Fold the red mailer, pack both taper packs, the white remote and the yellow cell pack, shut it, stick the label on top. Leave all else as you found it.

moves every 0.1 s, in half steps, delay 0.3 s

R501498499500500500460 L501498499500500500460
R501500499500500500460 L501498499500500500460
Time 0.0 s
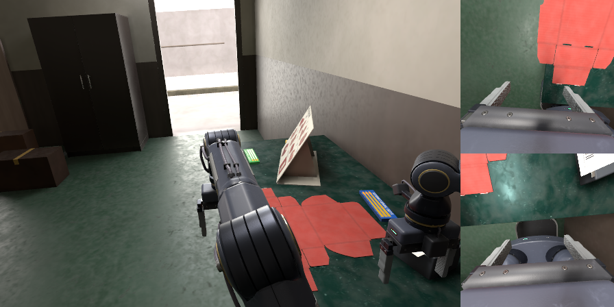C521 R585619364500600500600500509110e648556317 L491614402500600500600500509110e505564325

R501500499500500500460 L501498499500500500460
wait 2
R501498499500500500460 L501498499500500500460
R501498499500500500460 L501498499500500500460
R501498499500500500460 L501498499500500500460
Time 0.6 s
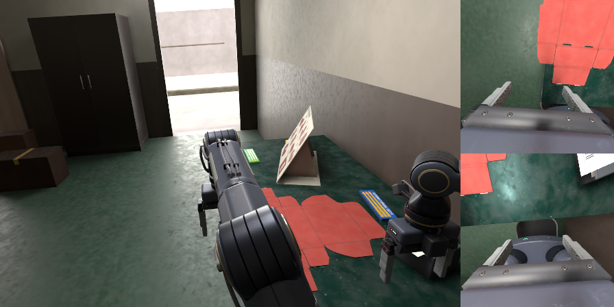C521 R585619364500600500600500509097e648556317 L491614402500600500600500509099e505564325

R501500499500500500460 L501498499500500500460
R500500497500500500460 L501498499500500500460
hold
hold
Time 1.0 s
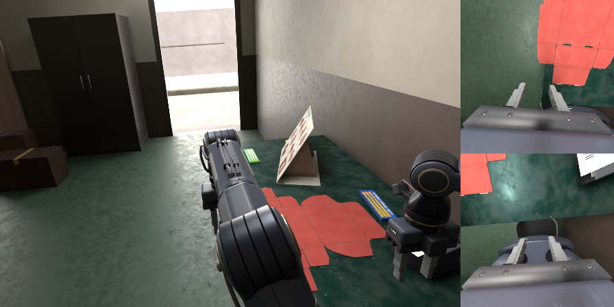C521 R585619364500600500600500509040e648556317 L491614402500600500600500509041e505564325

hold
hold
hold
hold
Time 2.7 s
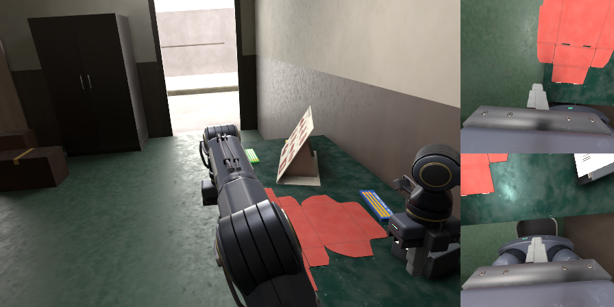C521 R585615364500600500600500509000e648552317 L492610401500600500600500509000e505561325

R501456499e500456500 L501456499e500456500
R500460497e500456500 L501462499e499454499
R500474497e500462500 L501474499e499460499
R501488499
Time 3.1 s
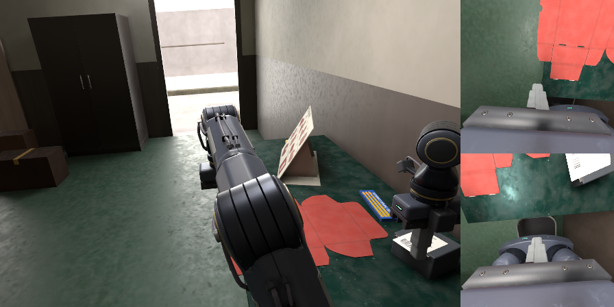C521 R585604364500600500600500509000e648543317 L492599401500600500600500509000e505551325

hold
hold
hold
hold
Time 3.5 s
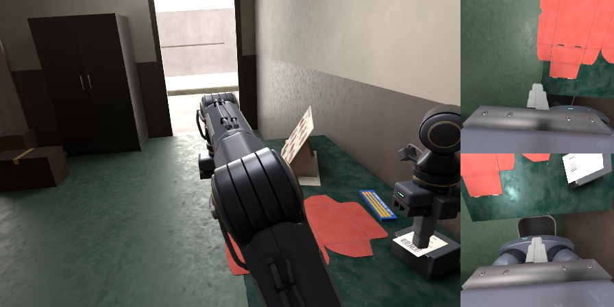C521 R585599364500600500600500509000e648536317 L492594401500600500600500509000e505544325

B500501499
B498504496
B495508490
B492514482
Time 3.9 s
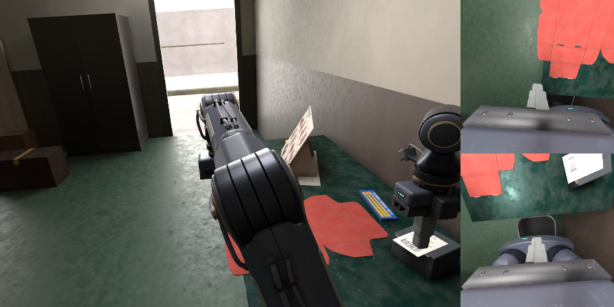C521 R585599364500600499600500509000e648536317 L492594401500600500600500509000e505544325

B489519476
B486524470
B483529463
B481534457
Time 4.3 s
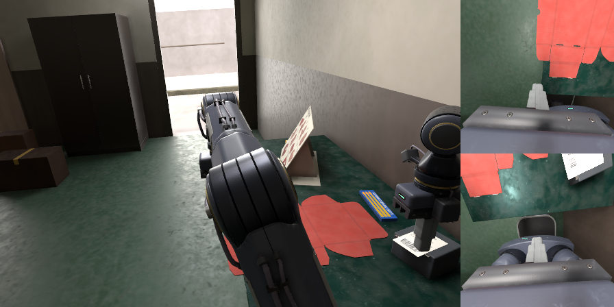C521 R584599361500600500600500505000e646536314 L492594402500600500600500505000e503544325

B479538452
B477543447
B475548441
B473551437
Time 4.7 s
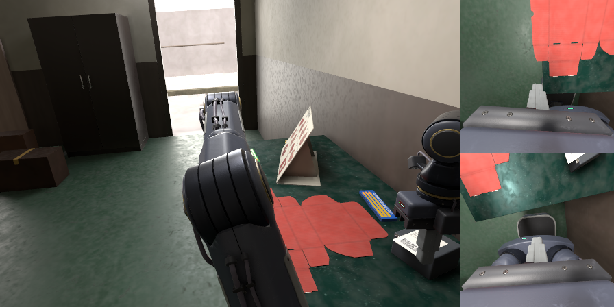C521 R580599353500600499600500494000e637536300 L493594404500600500600500494000e496544326

B471555432
B470558429
B469561426
B468563422
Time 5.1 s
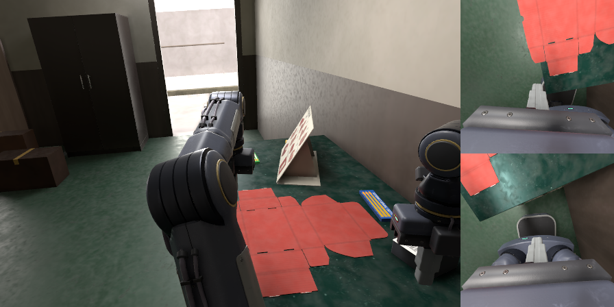C521 R572599341500600499597500477000e620536280 L495594406500600499597500477000e486544329

B467566419
B466568416
B466568416
B465569415
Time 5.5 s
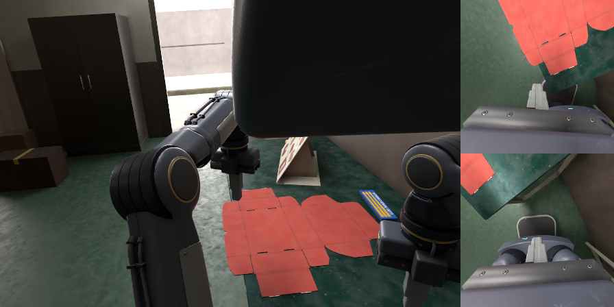C521 R560599328500600499590500457000e594536259 L499594408500600499590500457000e473544335

B464572413
B464571413
B465570414
B466569416
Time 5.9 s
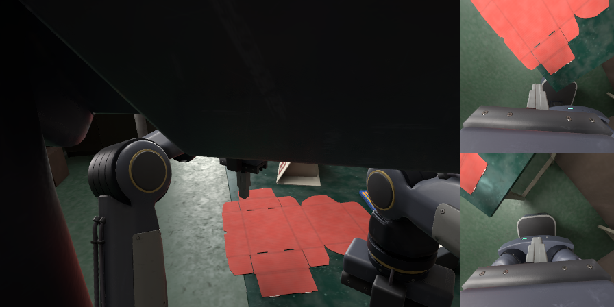C521 R543599318500600500577500436000e560536242 L503594410500600499577500436000e460544345

B466569416
B467566419
B467564421
B469560426
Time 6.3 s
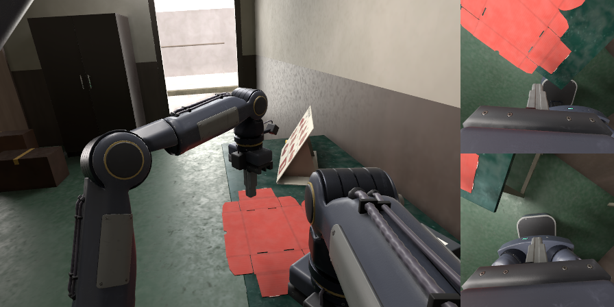C521 R524599312500600500559500420000e521536234 L507594411500600500560500420000e450544358

B470558428
L499498499 B471555432
B473550438
B475548440
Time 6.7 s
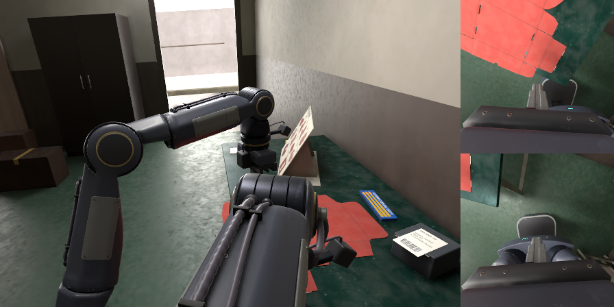C521 R505599310500600500540500408000e486536235 L511594411500600500540500408000e444544372

B478542448
B479538453
B482533459
B484530463
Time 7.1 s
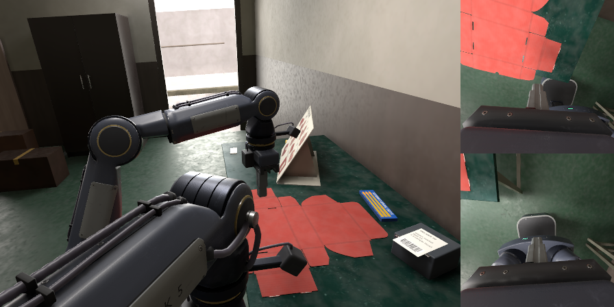C521 R491599312500600500523500403000e457536242 L514594410500600500523500403000e441544384

B487524470
B489519476
B492513483
B495507491
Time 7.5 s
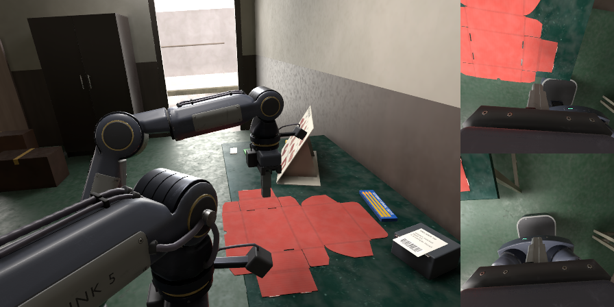C521 R482599315500600500512500401000e439536250 L517594410500600500512500401000e441544393

B498504496
B500506499
B502512500
B502521500
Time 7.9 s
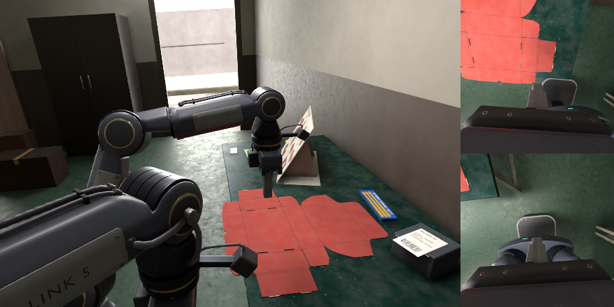C521 R478599316500600500508500400000e432536253 L517594409500600500508500400000e441544396

B503530500
B503538500
B504544500
B505551500
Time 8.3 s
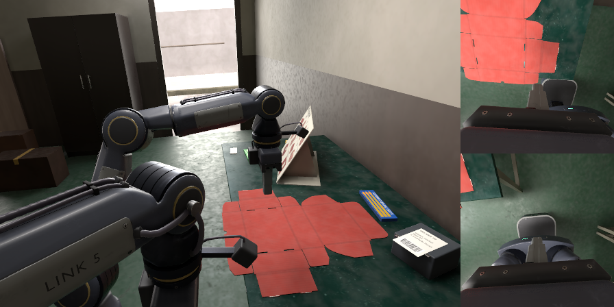C521 R479599321499600500508500400000e432536258 L518594415499600500508500400000e441544401

B506557499
B506562499
B506566500
B506571500
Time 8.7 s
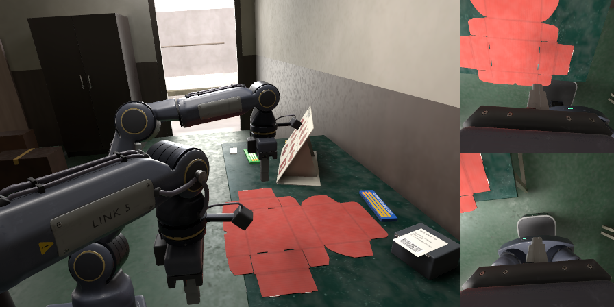C521 R479599341500600500508500400000e432536276 L518594434500600500508500400000e441544419

B506573499
B507575499
B507576500
B507576500
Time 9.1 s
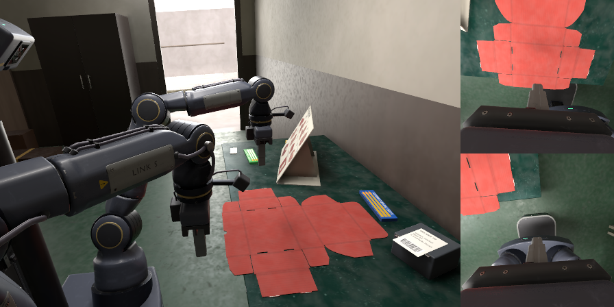C521 R479599369499600500507500400000e432536303 L518594462500600500508500400000e442544446

B506574499
B506571499
B506568499
B506562500
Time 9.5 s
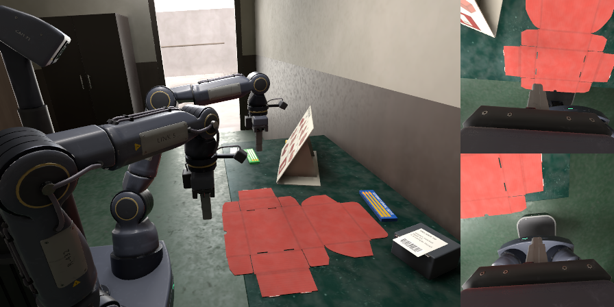C521 R480599400499600500507500400000e432536334 L519594493500600500507500400000e442544476

B506558500
B505551500
R497498494501500499500 B504546499
B503538499
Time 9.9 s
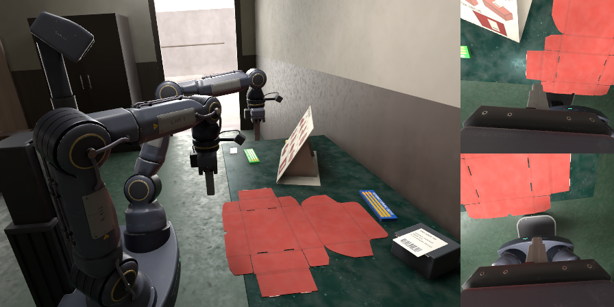C521 R480599427499600500507500400000e433536362 L519594520500600499507500400000e443544505

B503530500
R500500497 B502523500
B501513500
hold
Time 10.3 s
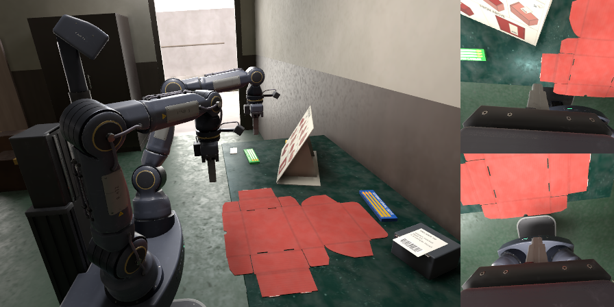C521 R480598444500600500507500400000e433536380 L520594537500600500507500400000e443544523

hold
hold
hold
R501502499 L500502497
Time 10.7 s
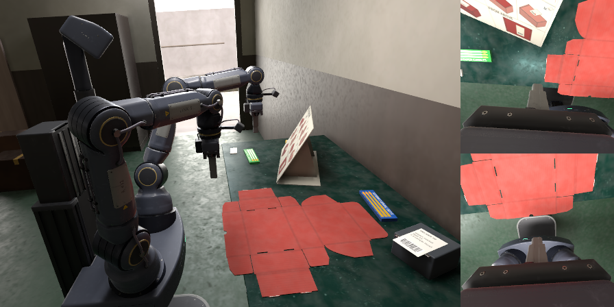C521 R481599449500600500507500400000e433536387 L520594542500600500507500400000e443544530

R521512487 L508518486
R543526472 L519540474
R571542458 L532566461
R588552449 L540580453
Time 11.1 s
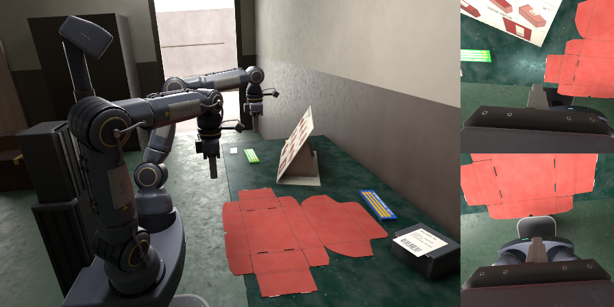C521 R481599449500600500507500400000e433536387 L520594542500600500507500400000e443544530

R598556445 L543588447500498500500
R598558445 L543588447
R598558445 L543590447
R600558443499498499500 L544590448
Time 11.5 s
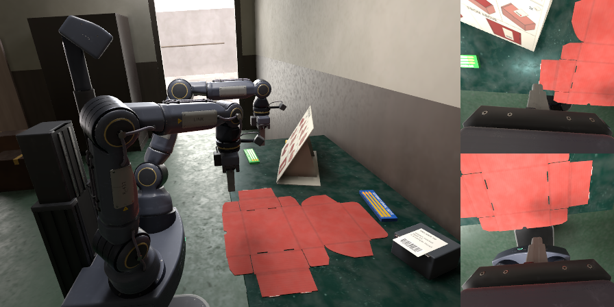C521 R496608440500600500507500400000e437536389 L527608534499600500507500400000e448546529

R600556446 L543586450500498497500
R598556448 L542582451
R600558446 L536572457
R598556445 L529556467
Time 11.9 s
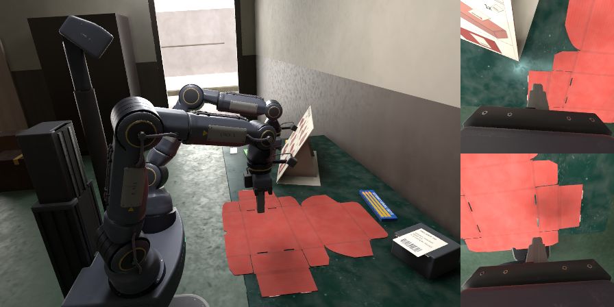C521 R517620429499600500508500400000e448539394 L536627523499600500508500400000e459550526

R598556445501498499500 L515530481
R594554449
R580546458
R559534468
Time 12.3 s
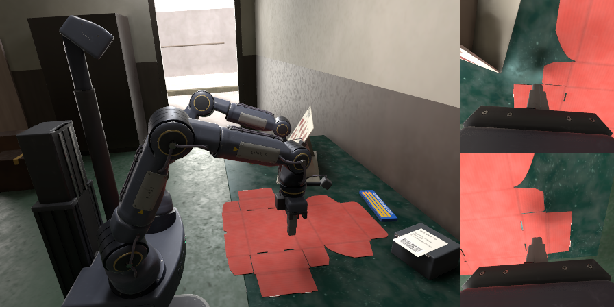C521 R537632417499600499508500400000e464545397 L543641515500600500509500400000e469556522

R534518482 L497498500
hold
hold
hold
